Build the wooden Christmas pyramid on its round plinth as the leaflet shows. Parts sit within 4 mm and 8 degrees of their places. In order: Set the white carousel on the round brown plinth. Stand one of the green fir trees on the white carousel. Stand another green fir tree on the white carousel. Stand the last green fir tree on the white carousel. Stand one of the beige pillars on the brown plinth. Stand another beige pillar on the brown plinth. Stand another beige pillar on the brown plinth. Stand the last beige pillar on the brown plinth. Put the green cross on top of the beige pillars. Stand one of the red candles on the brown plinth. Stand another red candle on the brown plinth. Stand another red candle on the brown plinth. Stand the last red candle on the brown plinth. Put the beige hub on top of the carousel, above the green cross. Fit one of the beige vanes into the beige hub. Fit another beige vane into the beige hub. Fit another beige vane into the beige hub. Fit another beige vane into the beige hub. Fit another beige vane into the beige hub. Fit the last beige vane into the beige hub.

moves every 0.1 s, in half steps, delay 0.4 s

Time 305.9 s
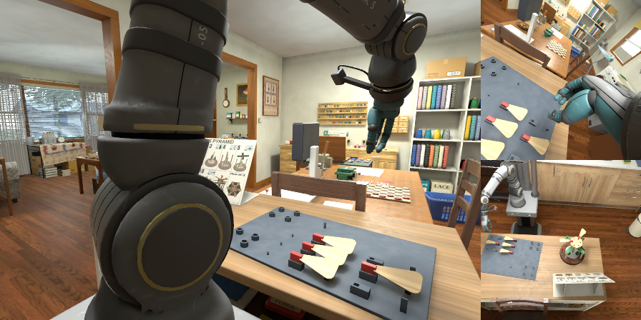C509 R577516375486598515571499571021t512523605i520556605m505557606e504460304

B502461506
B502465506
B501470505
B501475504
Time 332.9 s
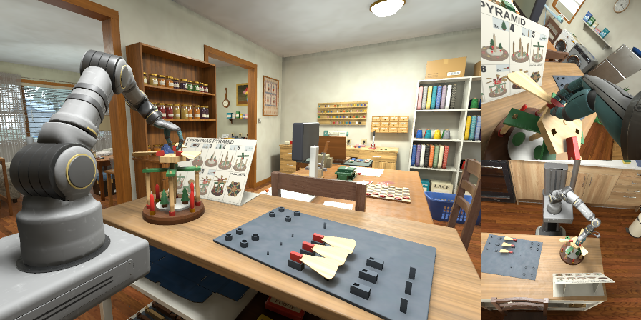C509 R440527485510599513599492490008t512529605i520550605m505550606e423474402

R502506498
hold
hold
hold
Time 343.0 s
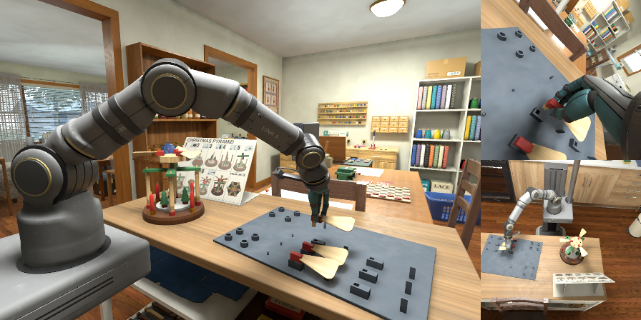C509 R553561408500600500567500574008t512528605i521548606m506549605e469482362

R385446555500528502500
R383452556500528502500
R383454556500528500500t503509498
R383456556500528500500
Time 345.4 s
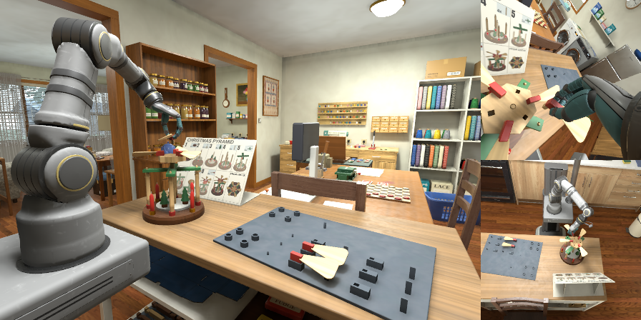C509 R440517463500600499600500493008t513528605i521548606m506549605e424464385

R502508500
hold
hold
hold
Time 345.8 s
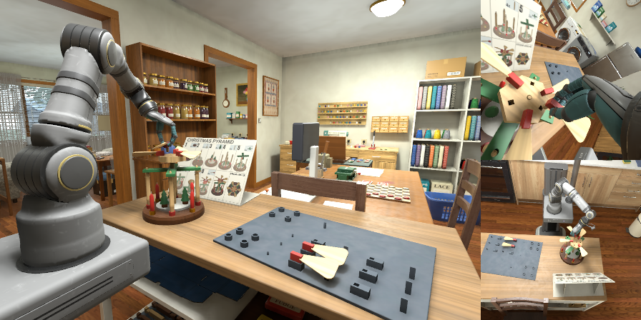C509 R438523464500600500600500492008t513528605i521548606m506549605e425465387

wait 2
R504498499
hold
Rt502510497
hold
R502500498
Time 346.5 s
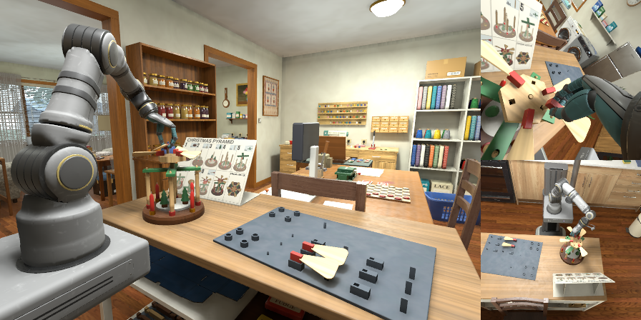C509 R438523464500600500600500492008t513528605i521548606m506549605e425465387

hold
hold
hold
hold
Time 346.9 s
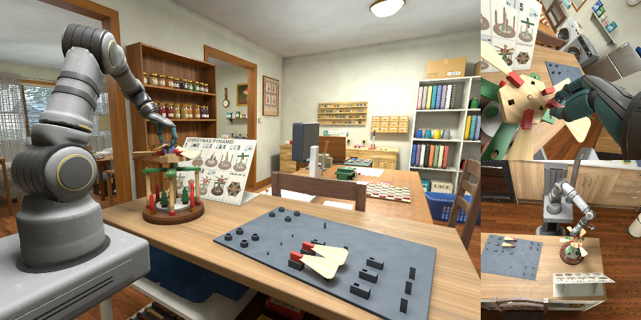C509 R438523464500600500600500492008t513528605i521548606m506549605e425465387

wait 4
R502500500500504500500
R502502498502510500500
R502504498502514500500
R502504498502512500500
R500506500
R500508500
R502512500500502500500
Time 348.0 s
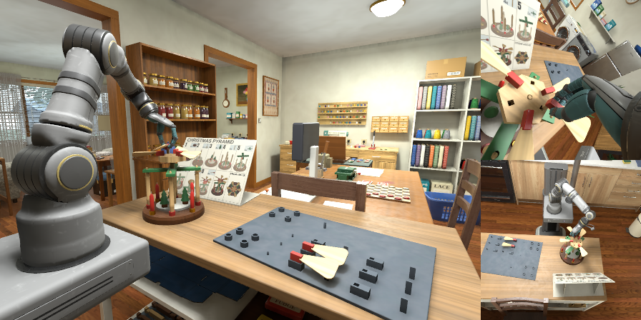C509 R438523464499600500599501488008t513528605i521548606m506549605e425465387

R502514498
R502514500
R502514500
R502512500
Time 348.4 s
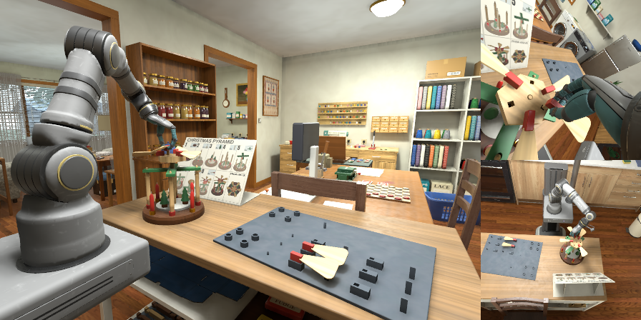C509 R438525464500600501599501485008t513528605i521548606m506549605e425465388

R502512498
R502512498
R502514498
R502512500
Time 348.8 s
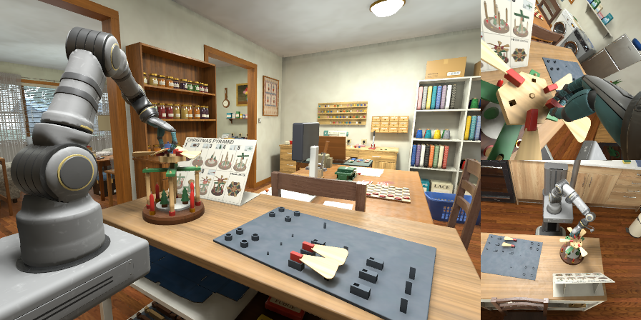C509 R438527464500600501599501485008t513528605i521548606m506549605e425466389

hold
hold
hold
Rt501508498i499496499m499498500
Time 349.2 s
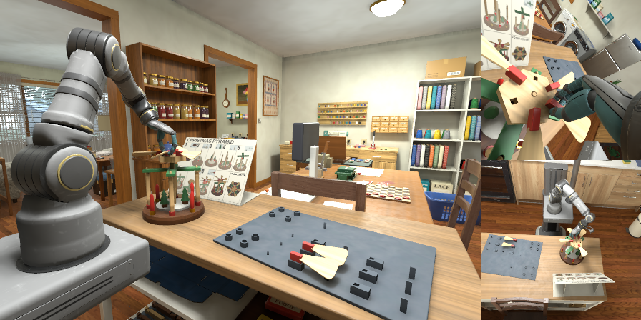C509 R438530464500600501599501485008t513528605i521548606m506549605e426466389

Rt500503500i500499500m500499500
Rt500499500i500501500m500501500
Rt500498500
Ri500502499m500502499
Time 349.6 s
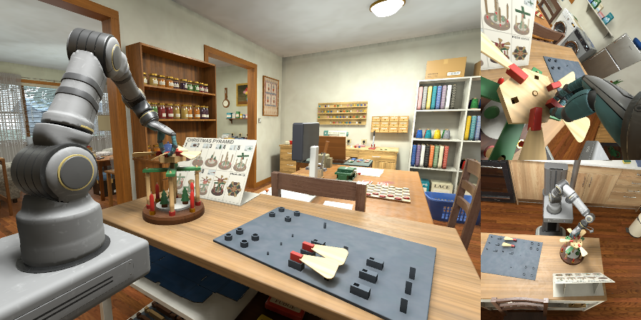C509 R438530464500600501599501485008t513528605i521548606m505550605e426466389

Rt501498500i500503500m500503500
Rt501497500i500504500m500504500
Ri500505500m500502500
Rt500499500i499503500
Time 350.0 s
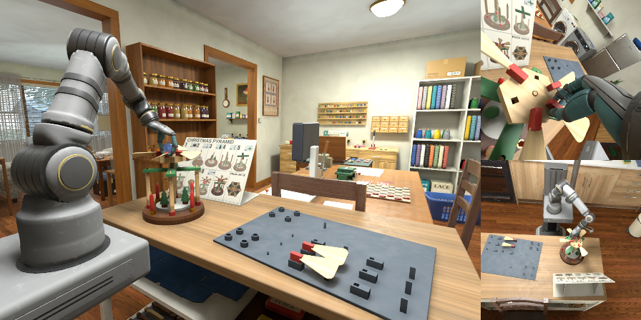C509 R438530464500600501599501485011t512526605i521549606m506551605e426466389

hold
Ri499500500
hold
hold
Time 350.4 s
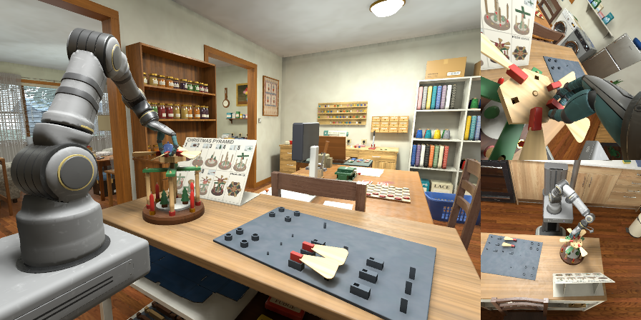C509 R438530464500600501599501485018t513524605i521554606m506554605e426466389

R502484498
R502466498
R511444498
R524432494502498500500t500499500i500502500m500502501
R560440487502492500500t500498500m500503501
R596458478506486499500t500498499
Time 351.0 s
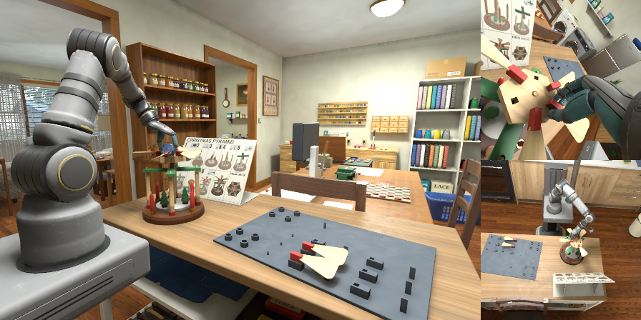C509 R438527464499600501599501485018t513524605i520554606m506554605e425466389

R625488468508480500500
R634512461511474498500
R633530455513470498500
R630542452514468501500
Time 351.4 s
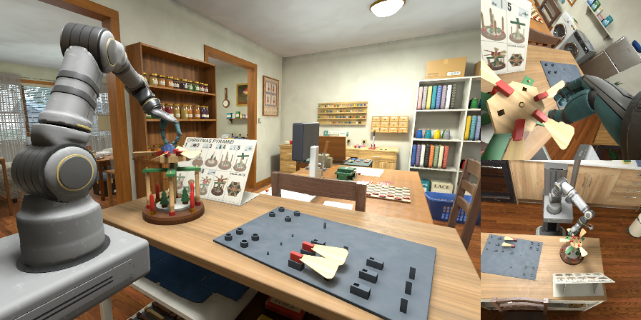C509 R446518462499600502599501488021t513522605i520556606m506556606e425463384

R625546447514468501500
R623550445514468501500
R620550440514468501500
R617552435514466503500
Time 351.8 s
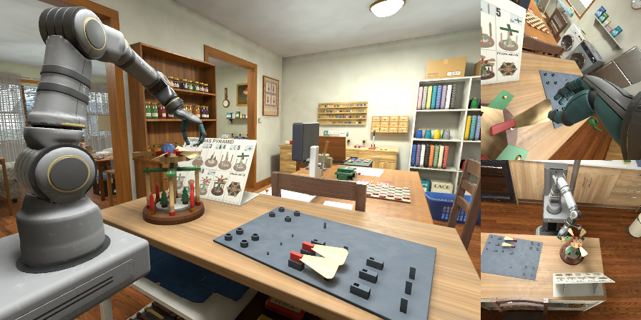C509 R471523454498600510600501507022t513522604i520556606m506557606e424460373

R614552429513466505500
R610552426514466503500
R607552421514468503500
R602550418512470502500
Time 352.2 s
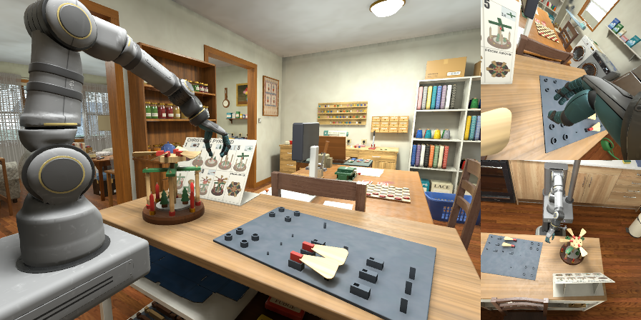C509 R488531446495599516597501524022t513522604i520556606m506557606e424460368

R597552413511470504500e575516490
R591552410511468504500e588522477
R588552403513468505500
R585550399513466505500
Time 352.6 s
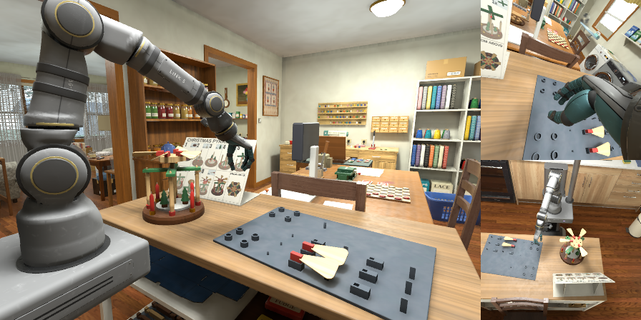C509 R508541431488597522590502543022t513522604i520556606m506557606e431460368

R578552393513466507500
R573554388513466507500
R568558385511468508500
R562560384509472508500
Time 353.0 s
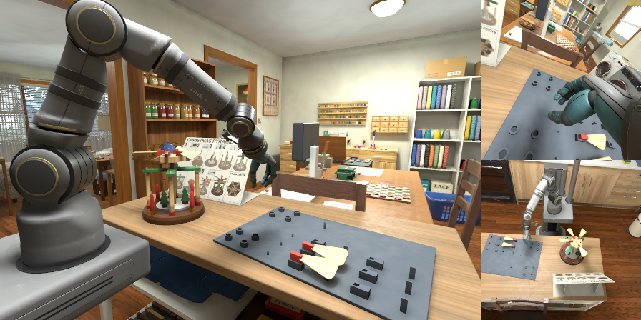C509 R522549414480594526580501559022t513522604i520556606m506557606e446465363

R550564394507476507500
R539566404503484505500
R526558430502490502500
R517548454
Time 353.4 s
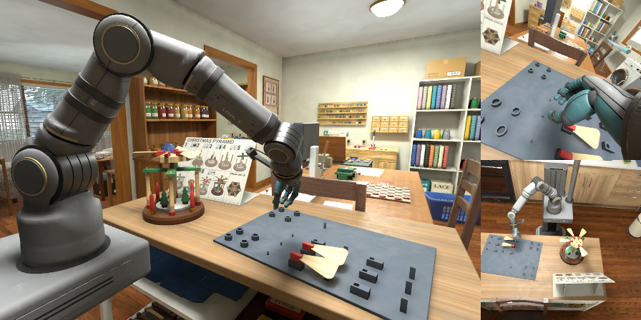C509 R532558397471592527569500572022t513522604i520556606m506557606e463476355

R508534479
R504522493
R500514500
hold
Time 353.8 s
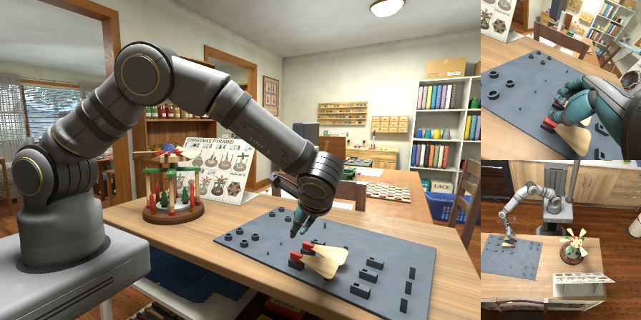C509 R537568383467591527564500577022t513522604i520556606m506557606e471486349

R500504502
hold
hold
hold
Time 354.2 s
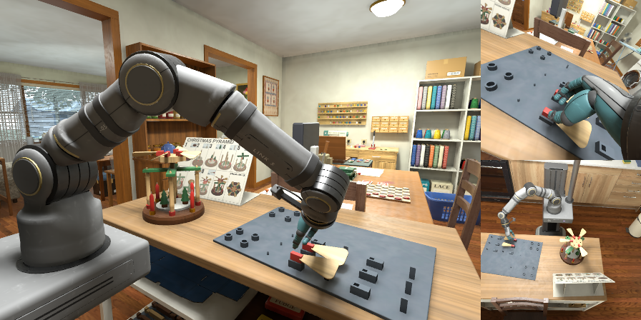C509 R538571382467591527564500577022t513522604i520556606m506557606e472488348

hold
hold
R499500504
R497500504
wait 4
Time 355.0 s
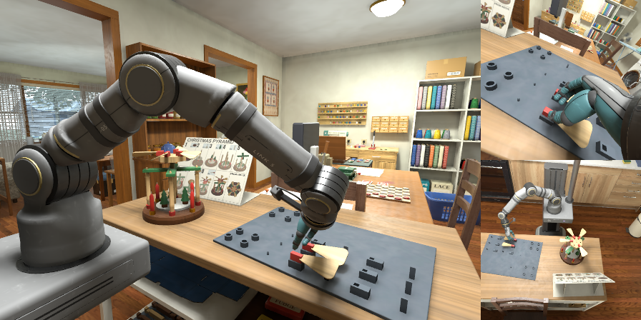C509 R538571383467591527564500577022t513522604i520556606m506557606e472488348

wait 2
R500510502
R500520502500502498500
R500532502
R500538500
R500536500
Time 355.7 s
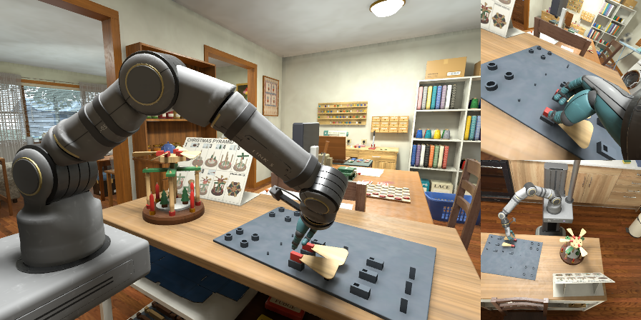C509 R537572383467591527564500577022t513522604i520556606m506557606e472488348

R500530500
R500518502
hold
hold
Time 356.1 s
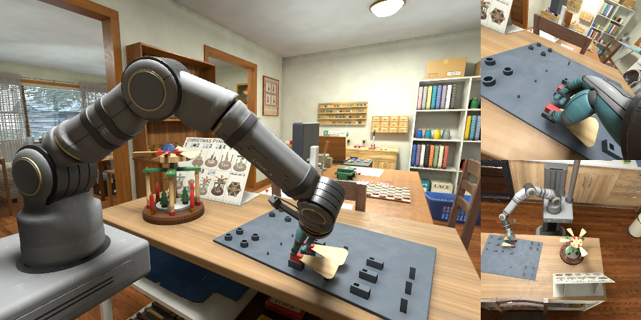C509 R537577383468591527564499577022t513522604i520556606m506557606e474491347

hold
Rt500504501i500494500m500494500
hold
Rt500505500i500494499m500494499
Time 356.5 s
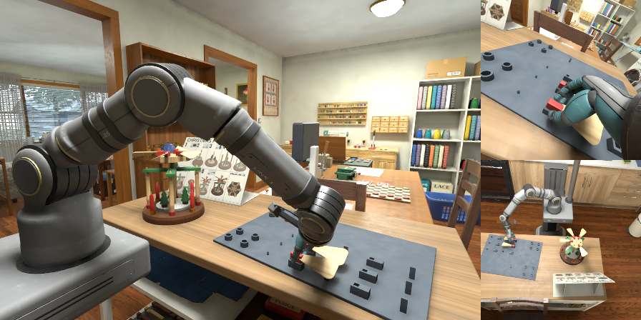C509 R537580383468591527564499577022t513522604i520556606m506557606e474492347

Rt500506500i500493500m500494500
Rt500506500m500494500
Rt500501500m500495500
Rt500505498i499498498m499498498
Rt500509497i499497498m499497497
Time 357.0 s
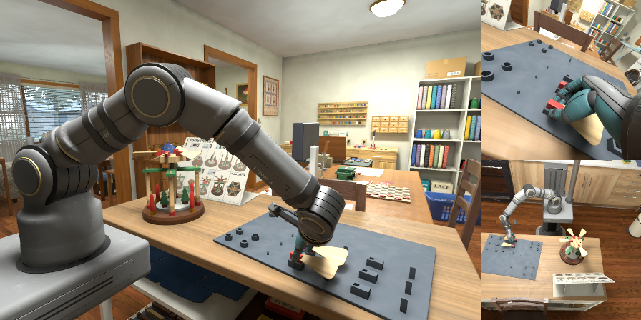C509 R537580383468591527564499577011t513526605i520550605m506550605e474492347

Rt501511496
Rt501510497i499495499m500495498
hold
Ri499494498
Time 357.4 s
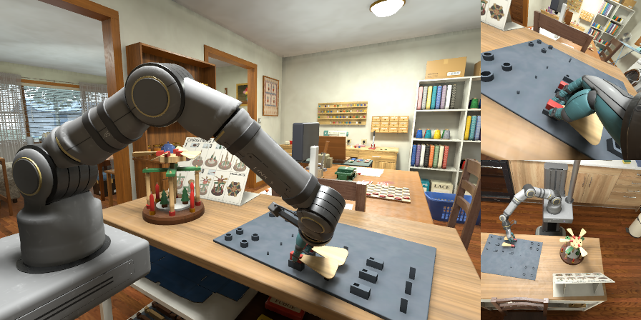C509 R537580383468591527564499577008t513528605i520548605m505549605e474492347

hold
hold
R500484500
R500468502
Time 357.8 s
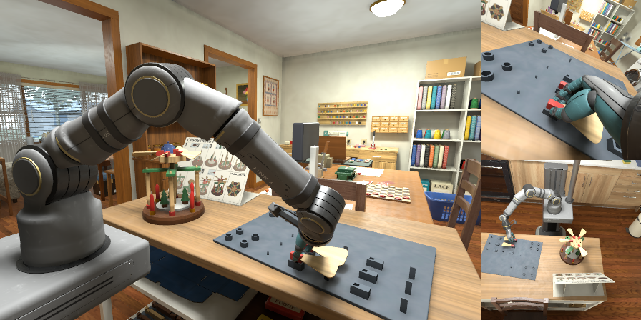C509 R537580383468591527564499577008t513528604i520549606m506549606e474492347

R497446514
R494436531500498500500
R485430564500492500500
R475430593500486502500
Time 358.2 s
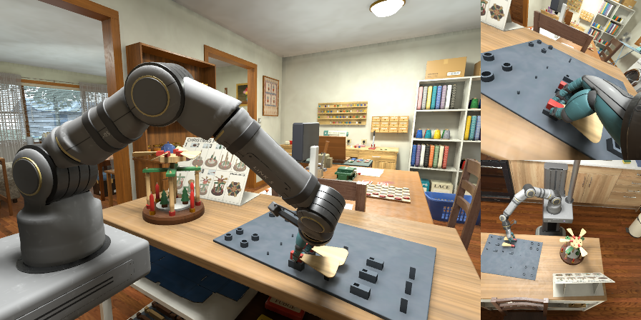C509 R537577383468591527564499576008t513528604i521548606m506549606e474491347

R467434614500478502500
R461440623500472502500
R455446626500466500500
R451448625500464500500
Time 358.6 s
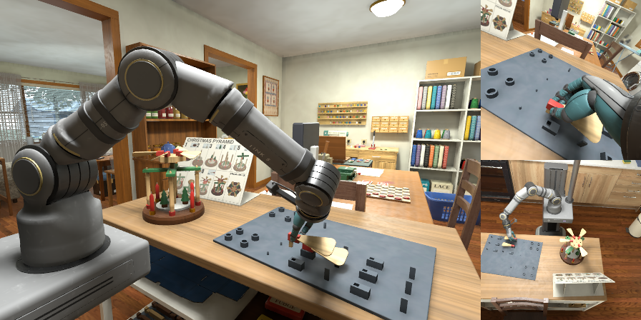C509 R535565394467591526561500580008t513528604i521548606m506549606e470484351

R445448624500464500500
R440448619500464500500
R434448615500464500500
R429448612500464500500
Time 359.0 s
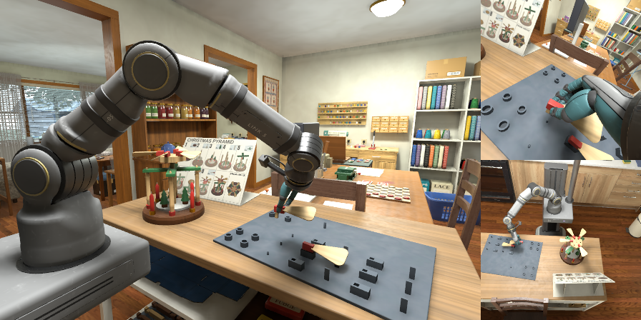C509 R528557412463591519546500589008t513528604i521548606m506549606e468481360

R425446610500464500500
R418446606502464502500
R415446601502464500500
R410448596502464502500
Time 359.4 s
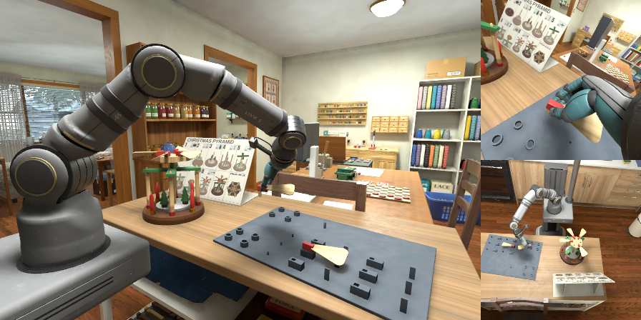C509 R517548432460591511527500596008t513528604i521548606m506549606e466480368

R404448591500464500500
R399448586500464500500
R394446581500464500500
R391446576500464500500
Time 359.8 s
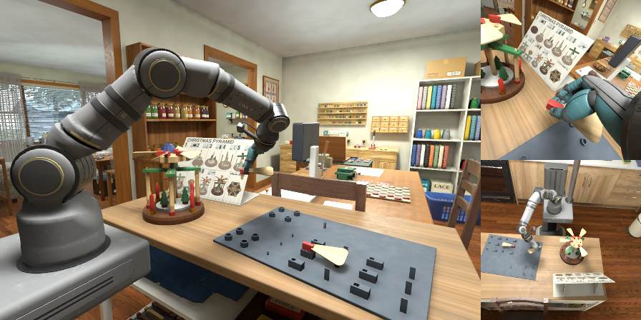C509 R501538451458591501503500600008t513528604i521548606m506549606e464479376

R386448571500464502500
R385450565500466502500
R380452560500466502500
R379456554500470500500
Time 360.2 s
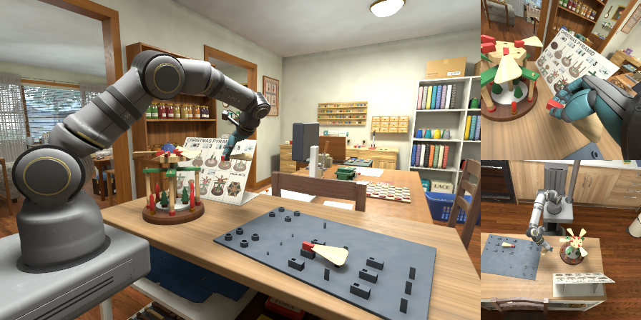C509 R483529465459591492482501598008t513528604i521548606m506549606e460479383

R382466548500476500500
R392478540500484500500
R419498529500490500500
R448512516
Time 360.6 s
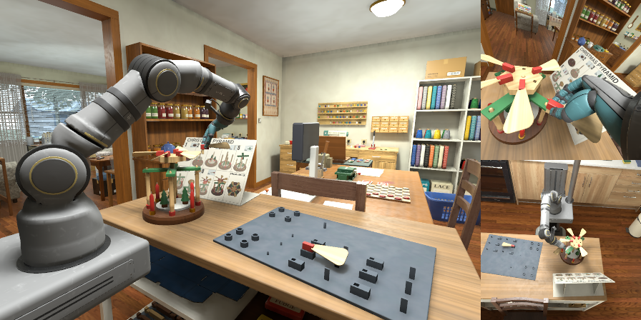C509 R466522474461591484465501594008t513528604i521548606m506549606e456479390

R474516507
R491514502
R498510500t502509498m499494497
R502508500
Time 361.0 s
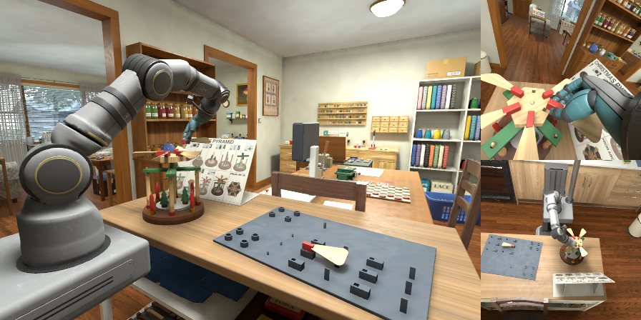C509 R450521479462591481458501591008t513528604i521548606m506549606e451478394

hold
hold
hold
hold
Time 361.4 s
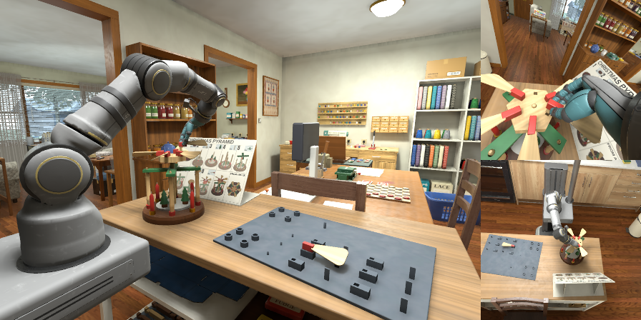C509 R449523480462591481458501591008t513528605i520548605m505548605e451478394

Rm500496498
R503500496
hold
hold
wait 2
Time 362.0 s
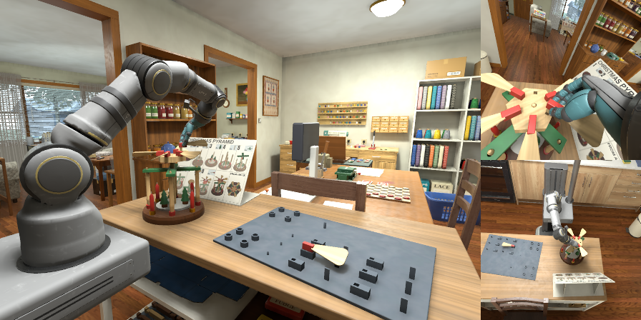C509 R449523480462591481458501591008t514528605i520548605m505548605e451478394

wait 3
R500500500
R500502502500496502500
R499506504
R500510502500496502500
R502514502
R502514500
R502514500
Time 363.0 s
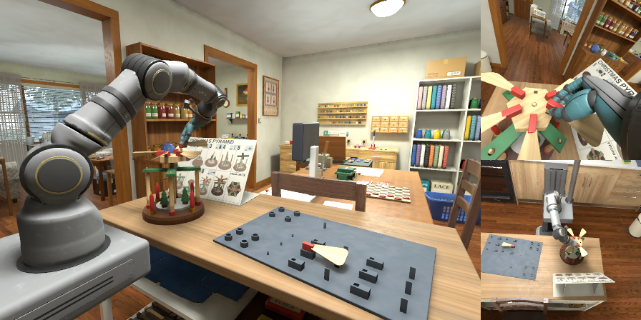C509 R449523480462590481457501590008t514528605i520548605m506548605e451478394

R500514498t500510497m500497499
R500514498
R500512500
R502512500
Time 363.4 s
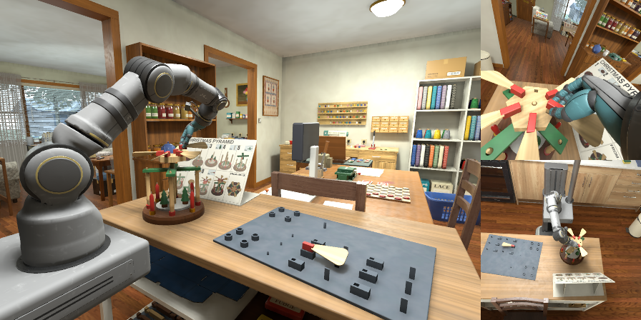C509 R449526480462590480456501590008t514528605i520548605m506548605e452479395

R502512500
R502512498
hold
hold
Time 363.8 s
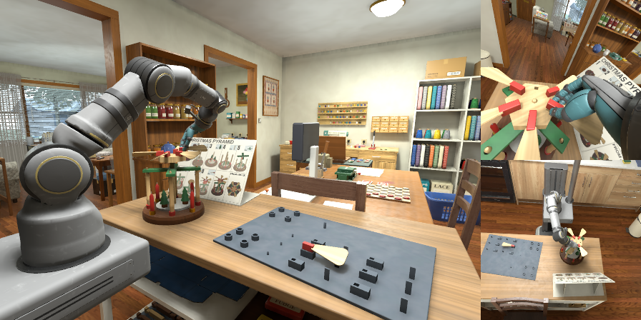C509 R449528480462590480456501590008t513528605i520548605m506548605e452479395

hold
Rt501507498i499496499
Rt500502500i500499500m500499500
Rt500499500i500501500m500501500
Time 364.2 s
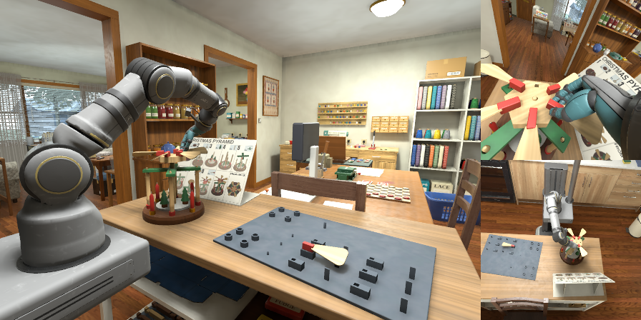C509 R449530480462590480456501590008t513528605i520548605m506548605e453480395

Rt500499500i500501500m500502500
Rt500498500i500502500m500502500
Rt500498500i500503500m500503500
Rt500496500i500504500m500504500
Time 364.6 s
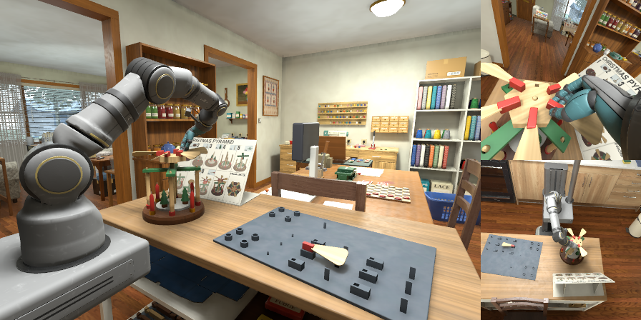C509 R449530480462590480456501590010t513526605i521549606m506549606e453480395

Rt500498500
hold
hold
hold
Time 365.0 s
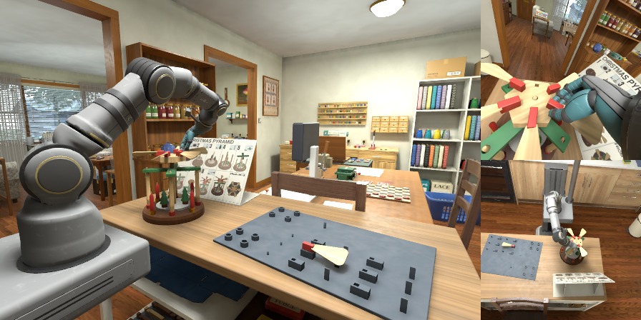C509 R449530480462590480456501590015t513524605i521552606m506552606e453480395

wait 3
R500484500
R500466500
R505444495i500501500
R515432487500502500500i500502500m500501500
R544436464500508500500t500499499i499503499m500503499
R571454439500514500500
